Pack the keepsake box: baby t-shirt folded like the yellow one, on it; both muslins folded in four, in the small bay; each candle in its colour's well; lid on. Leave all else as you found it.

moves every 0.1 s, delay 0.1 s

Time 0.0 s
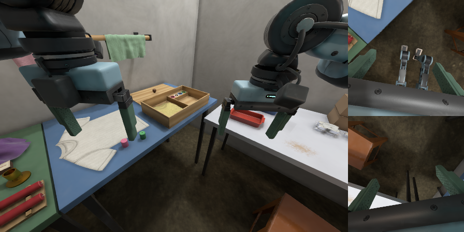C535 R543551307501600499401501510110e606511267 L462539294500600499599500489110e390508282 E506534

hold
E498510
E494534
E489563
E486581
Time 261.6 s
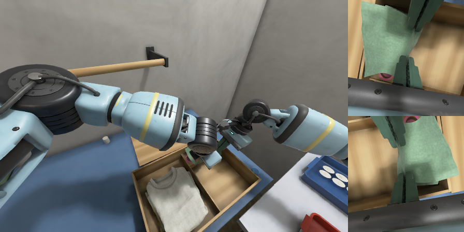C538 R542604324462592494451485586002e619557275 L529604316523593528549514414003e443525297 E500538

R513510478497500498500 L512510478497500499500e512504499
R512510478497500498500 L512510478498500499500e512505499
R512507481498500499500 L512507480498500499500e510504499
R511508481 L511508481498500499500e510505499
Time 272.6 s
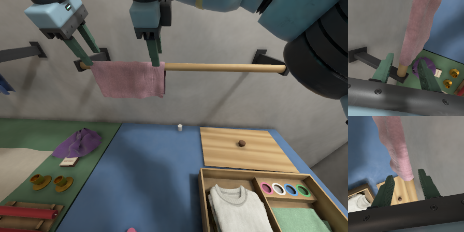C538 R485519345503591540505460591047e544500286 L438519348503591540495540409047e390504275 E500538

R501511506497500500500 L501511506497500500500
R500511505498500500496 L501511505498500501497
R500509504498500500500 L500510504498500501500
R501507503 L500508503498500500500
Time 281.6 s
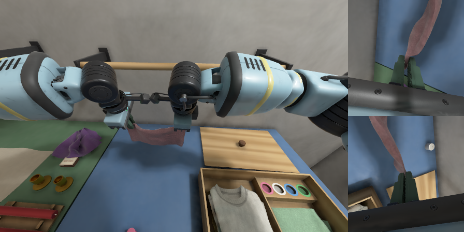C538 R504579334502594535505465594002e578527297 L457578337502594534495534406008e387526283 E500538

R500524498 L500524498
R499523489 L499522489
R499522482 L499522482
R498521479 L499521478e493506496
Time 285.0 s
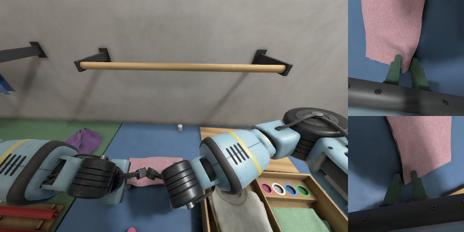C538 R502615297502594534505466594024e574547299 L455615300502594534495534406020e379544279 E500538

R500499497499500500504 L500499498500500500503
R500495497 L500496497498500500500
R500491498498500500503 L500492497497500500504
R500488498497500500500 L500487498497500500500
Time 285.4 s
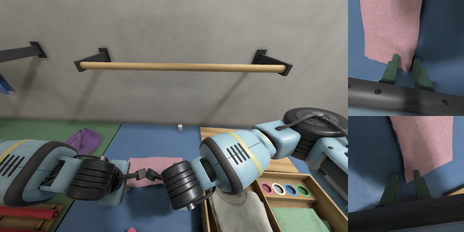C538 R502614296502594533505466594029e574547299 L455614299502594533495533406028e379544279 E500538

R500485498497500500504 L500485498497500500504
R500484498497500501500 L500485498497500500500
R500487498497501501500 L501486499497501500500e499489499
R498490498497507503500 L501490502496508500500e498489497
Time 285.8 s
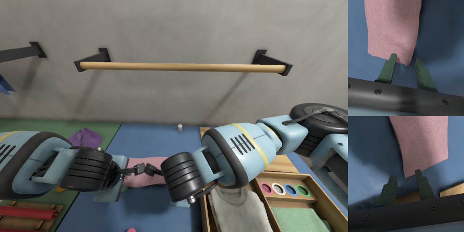C538 R502607295501596529505471596036e575543299 L455607298502596528495528404036e378539278 E500538

R497492498497513505504 L503492506495514499504
R495494497498516506500 L504494511495517499500
R492495497498516506500e494500500 L507494516495518499500
R490495496498516506500 L509495520495518499500
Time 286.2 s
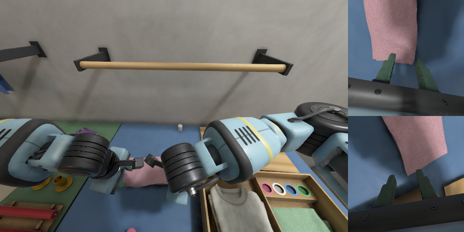C538 R501604294500597526522475594040e576543299 L456604300507597522479523405040e377536277 E500538

R489495497498517506504 L510495522495518499503
R488496497497517506500 L511497522494518499500
R487496498498516506500 L512496522495518498500
R487497498498516506500 L511497519495518498500
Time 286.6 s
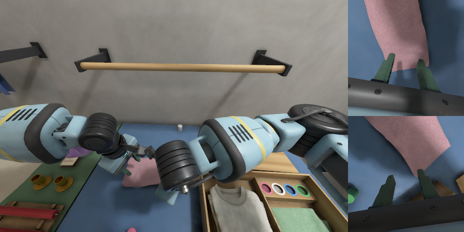C538 R496602293497597522550482585044e571545300 L461602311514599509451515414043e382536281 E500538

R488498498498516506503 L510498515495518499504
R489499499499516505500 L510499511496518499500
R490500501500515505500 L509500507496517500500
R491501501501514504500 L507501505497515501500
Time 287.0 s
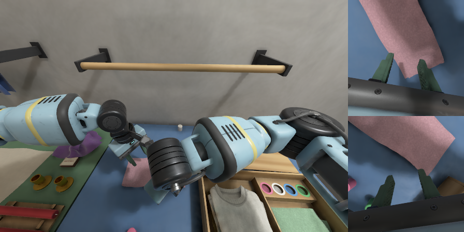C538 R491602292495598521568488573047e569547300 L465602316517599499433511427047e386538284 E500538

R491501501502514503500 L507501504497514501500
R492502503502514503500 L507502503498514501500
R492503503502513503503 L507503502498513501503e513501508
R492504503502512503500e491501501 L507504502498513501500e513500507
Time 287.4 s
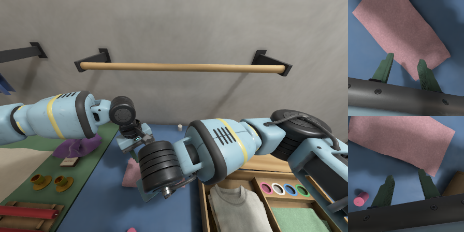C538 R487602293494597525582491556047e565549300 L468602318515599491418507443047e391539288 E500538

R493504504502512503500 L507504502498513501500e513501507
R493504505502512503500 L507504502498512501500
R493506505502512502500 L506506502497512501500
R493505505502511502500 L506506502498512501500
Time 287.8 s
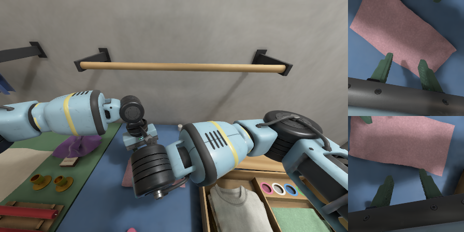C538 R484604295495596529592493538050e560550300 L472604319511598485408504461050e398540292 E500538

R494505505502511502503 L506505501498511501503
R495506505502511503500 L505505501498510501500
R494506505502510503500 L505506501498510501500
R494506505502509502500 L505507501499510500500
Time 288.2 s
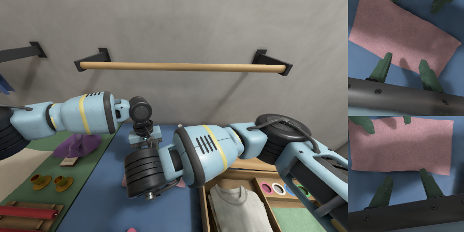C538 R481606297497595532597496522053e557553300 L474606320506598480403502477053e404542294 E500538

R495506505501509502500 L505507500499509500500
R496506505501508502500 L504506500499508501500
R496506505501508502500 L504506500498508501500
R496506505501508501500 L504506500498508501500
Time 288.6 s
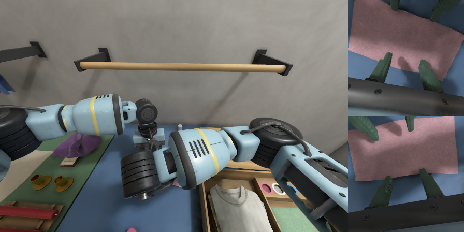C538 R479609299498594534600498509053e554555299 L476609320503597477400501491053e408544296 E500538

R496506505501507501500 L503505500499507501500e509500503
L501503500500504500500e503498501
hold
hold
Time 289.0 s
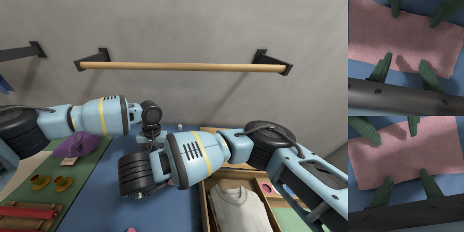C538 R478611301500594535600500501053e553557299 L477610320500597476400500499053e410544296 E500538

hold
R500503502500500500503 L500503502
R500507503 L500507503500499500503
R501509503 L500509503
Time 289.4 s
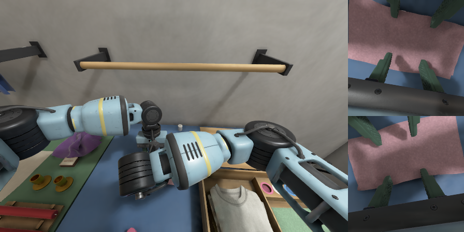C538 R477612301500594535600500501056e553557299 L477612320501597476400500498056e410544296 E500538

R501509503501499500500 L500509503
R500509502 L501509502
R500509501 L501509500
R500507500 L500508500
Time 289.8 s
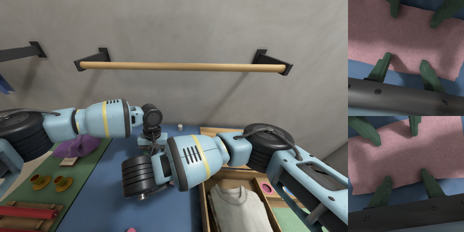C538 R478615302500593536600500502056e553559299 L477615321501597476400500498056e411546297 E500538

R500506500 L499506500
R500504500 L500504500
R500502500 L500502500
L500502500
R500502500499500500494 L500502500500500500494
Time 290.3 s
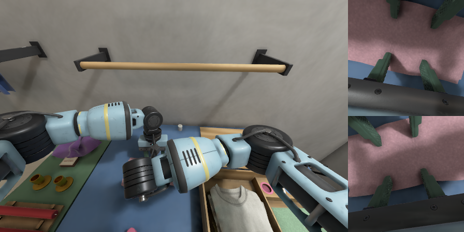C538 R478617303500593536600500502055e553560299 L477617321501597476400500498056e411548297 E500538

hold
hold
R500502500
R500502500500500501493 L499502500500500500492
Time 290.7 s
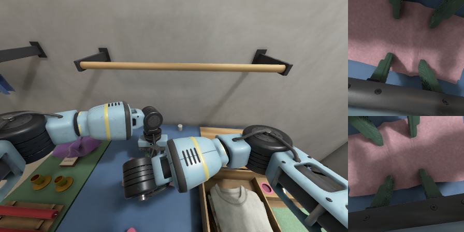C538 R478617303500593536600499502050e553560299 L477617321501597476400500498050e411548297 E500538

hold
L500503500
hold
R500503500500500500493 L499503500499500500493
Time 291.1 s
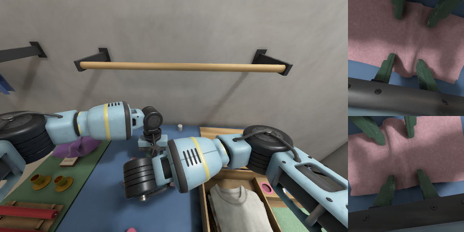C538 R478617303499593536600500502043e553560299 L477617321501597476400500498042e411548297 E500538

R500502500
R500502500499500500500
L500502500
hold
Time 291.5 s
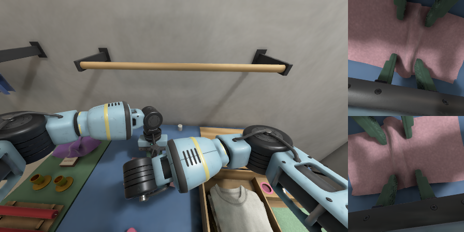C538 R478617303499593536600500502036e553560299 L477617321501597476400500498035e411548297 E500538

R500502500500500500492 L500503500500500500493
hold
hold
hold
R499502500499500500493 L499503500500499500493
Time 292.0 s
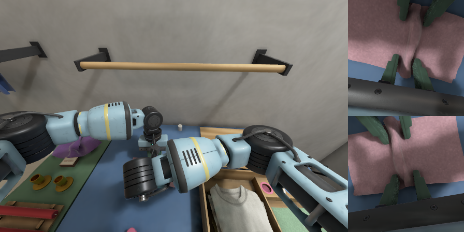C538 R478617303500593536600500502028e553560299 L477617321501597476400500498029e411548297 E500538

hold
hold
R500502500
R500502500500500501493 L499502500500500501493
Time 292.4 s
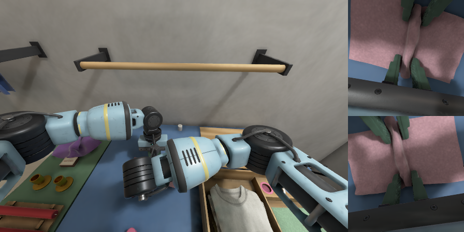C538 R478617303500593536600499502021e553560299 L477617321501597476400501498022e411548297 E500538

hold
L500503500
hold
R500502500500500500494 L499503500499500500494
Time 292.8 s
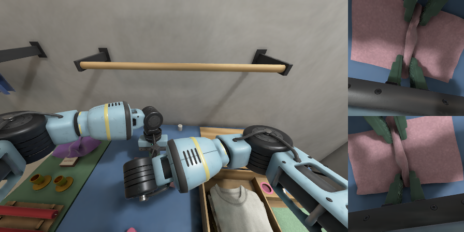C538 R478617303499593536600500502015e553560299 L477617321500597476400500498015e411548297 E500538

hold
L500502500500500500500
hold
R500502500499500500495 L499502500500500500495
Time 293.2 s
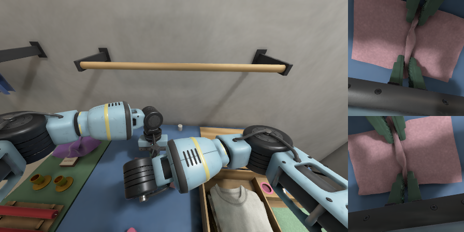C538 R478617303499593536600500502008e553560299 L477617321500597476400500498011e411548297 E500538

L499502500500500500495
hold
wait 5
R500498499 L500499500
R500495499 L500495500
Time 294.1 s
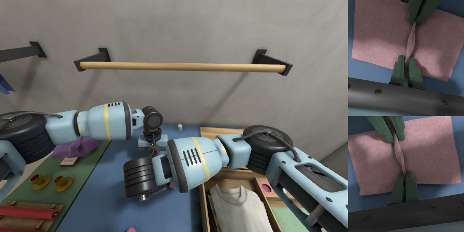C538 R478617303499593536600500502003e553560299 L477617321501597476400500498009e411548297 E500538

R500492499 L500492500
R500491499 L500490500
R501490499 L501489499e500491500
R501489499 L501489499
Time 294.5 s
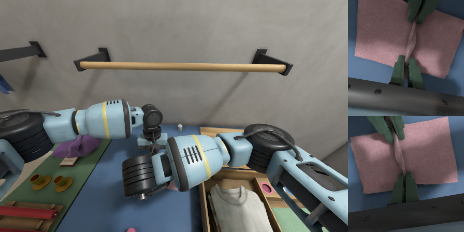C538 R478614302499593536600500502003e553559299 L477614321500597476400500498008e410546297 E500538

R500488499 L501488499
R500488499 L500488499
R501486499500498500500 L500486499500498500500
R502485498500496500500 L501485498500496500500
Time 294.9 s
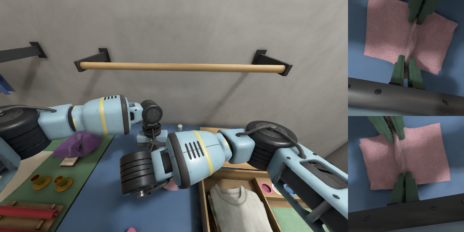C538 R478609302499593536600500502003e554555299 L477609320500597476400500497008e410543296 E500538

R502484497500495500500 L501484497500495500500
R503483497500495500500 L501483497500495500500
R504482496500496500500 L501482497500496500500
R505482496500496499500 L501481497500496500500e498489499
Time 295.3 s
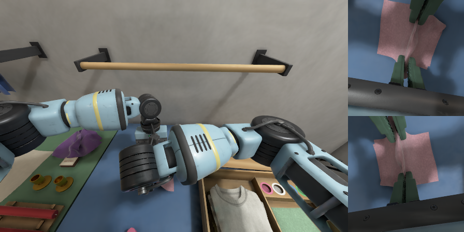C538 R479602301496593536600500509003e556552300 L478602319502597476400500490008e408540296 E500538

R505482497500495499500e506486501 L502481497499495500500e497487499
R506482497500494500500 L502482496500494500500e497490498
R507482498500492500500 L502482497500493499500e495489497
R508484498500491499500 L502485496500491499500
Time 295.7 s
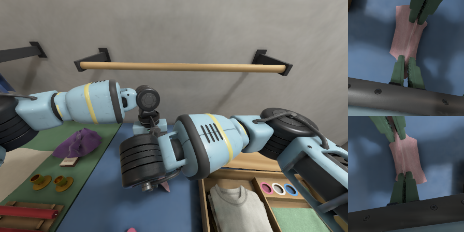C538 R481595299494593536599500516003e558547300 L479594318504597476401500484008e408536295 E500538

R509484499500488499500 L503484496500487499500
R510484500501485499500 L503484495501485498500
R512485501501483498500 L503484495501484498500
R513484501501483498500 L504484495501483498500
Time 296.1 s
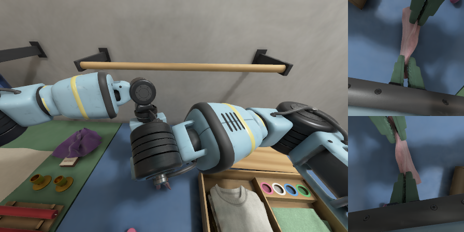C538 R486587299488593535593498536003e567542300 L480586316511597479407502464009e404531293 E500538

R514485501501484498500 L505485495501483498500
R515486501501483498500 L505486495500484498500
R516487501501483498500 L505487496500484498500e494489495
R516488502501483499500 L506489497501483498500
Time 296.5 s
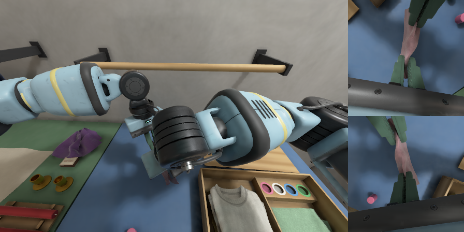C538 R492580299483593532581495559003e577539299 L482580314518597483419505442008e400527291 E500538

R516490502501483499500 L507490497501482499500
R517491502501482498500 L508490497501483499500
R518492504501482498500 L509491498502483499500
R518492506501482499500e527499490 L511492499502482498500
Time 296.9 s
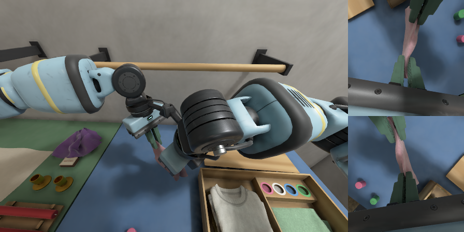C538 R499576300477593529563492577003e588539295 L485576312523597490437507423008e400523290 E500538

R519493507502482499500e528499488 L512493499501482499500e505487498
R520493508502482499500 L513492498501482499500
R520494509502482499500 L515493498502482499500
R519494510502482499500 L515495499502482499500
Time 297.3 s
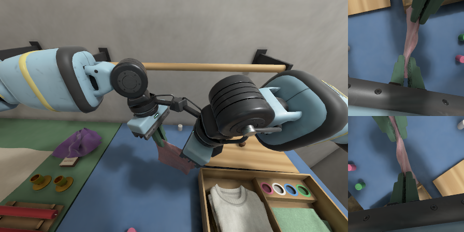C538 R506573303471593525543490590003e597539292 L490573312526597498457510410008e401519289 E500538

R519495511502483499500 L515495499502483499500
R518496511501483499500 L516496499502483499500
R517498511501483499500 L515497499501484500500
R517498510502484500500 L515498499501485500500e516486500
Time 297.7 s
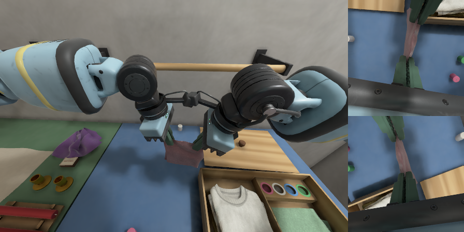C538 R515571308466593517515487598003e607542286 L497571311526596509485513402003e408514290 E500538

R516499510502485500500 L515499500501485499500
R516500510502486500500 L515499500502486500500
R514500510501487500500 L514499501501487500500
R514499510501488500500 L514499502501487500500
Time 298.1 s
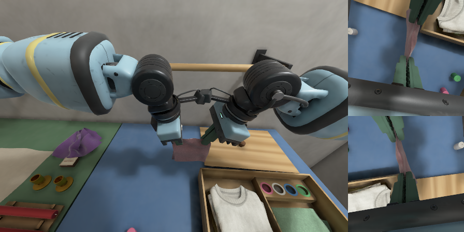C538 R522571313463592512494485599003e612544282 L503570311523596516506515401003e415509290 E500538

R513500510501488500500 L514500502501488500500
R513500509501488500500 L514500502501488500500
R512500509502489500500 L514499503501489500500
R512499509502489500500 L513499503501489500500e520491498
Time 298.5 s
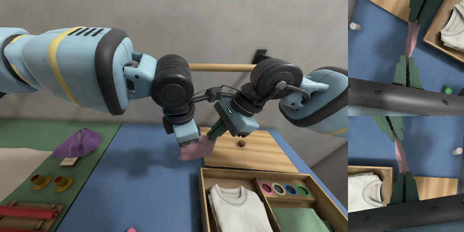C538 R527571316461592507478484596003e614545281 L509570312520596521522516404003e421507291 E500538

R511500509501489500500 L513500503501490500500
R510500509501490500500 L512500503501490500500
R509500509501491500500 L512499503501491500500
R509500508501491500500 L511499503501492500500
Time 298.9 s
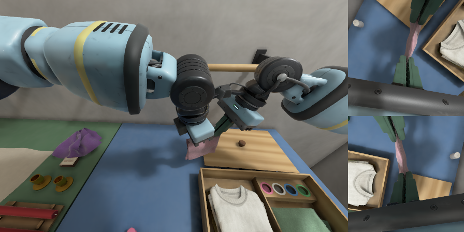C538 R531570320460592502463482591003e615546280 L514570313516596525537518409003e429504290 E500538

R509500507501492500500 L511500502501492500500
R508500507501493500500 L510500503501492500500
Re500496500
hold
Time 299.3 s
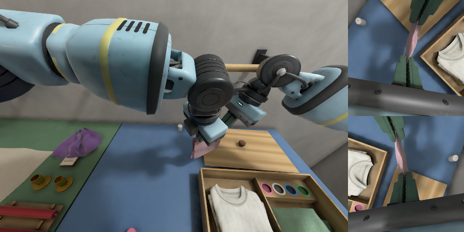C538 R535570324460591498452481586003e615546280 L519570315512595528549519415003e437503290 E500538

hold
R500500500
L501500500
hold
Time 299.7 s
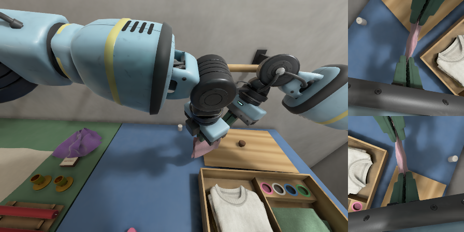C538 R535570324460591498452481585003e615546280 L519570315512595528549519415003e437504290 E500538

hold
hold
B500500497
B500500488
B500500475
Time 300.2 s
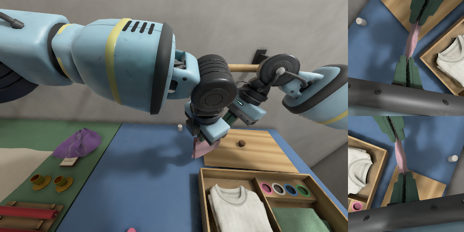C538 R535570324460591498452481586003e615546279 L520570315512595528548519415003e438504290 E500538

R501500500500499500500 B500500461
B500500449
B500500439
B500500432
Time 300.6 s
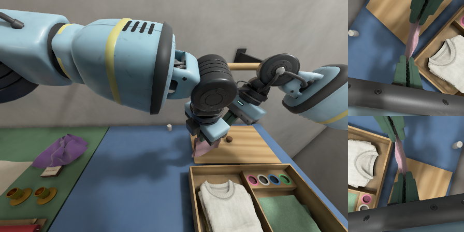C538 R536570324460591498451481585003e617546277 L520570315512595528548519415003e439504291 E500538

B500500427
B500500425
B500500426
B500500430
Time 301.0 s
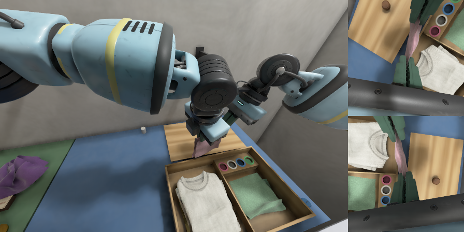C538 R536570324460591498451481585003e617546277 L520570315512595528548519415003e439504291 E500538

B500500437
B500500446
B500500457
B500500470
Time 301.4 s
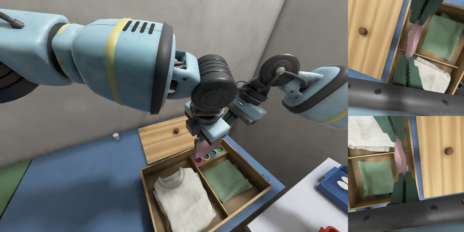C538 R536570324460591498451480585003e615546280 L519570315512595528549519415003e437504290 E500538

B500500484
hold
hold
hold
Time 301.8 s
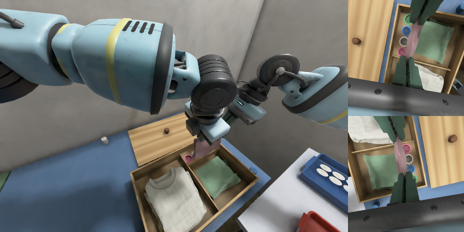C538 R536570324460591498451481585003e615546280 L519570315512595528549519415003e437504290 E500538

hold
hold
R498500507 L498500507
R496500514 L496500514
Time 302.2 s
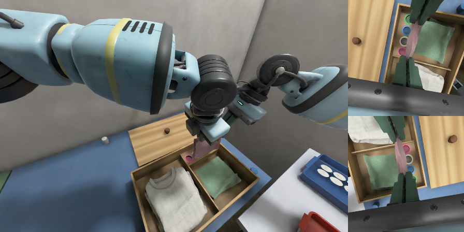C538 R535570324460591498451481585003e614546281 L519570315512595528548519415003e437504290 E500538

R495501518501500500500 L494501518501499501500
R495501519 L494501518
R494500519501500501500 L494500519
R494500520501500501500 L493500521501500501500
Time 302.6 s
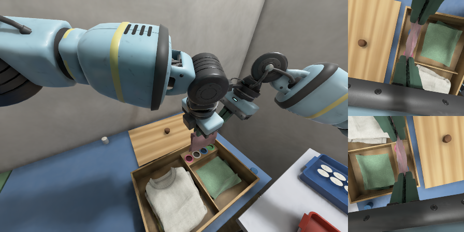C538 R533570332459591498451480585003e609546285 L517570322511595529549520415003e435506291 E500538

R493501522 L492501522
R492501523502500500500 L492502522501499501500e498503501
R490501524502500501500 L490502524502499501500e498502501
R489502525502500501500 L488503525502500501500e497504502
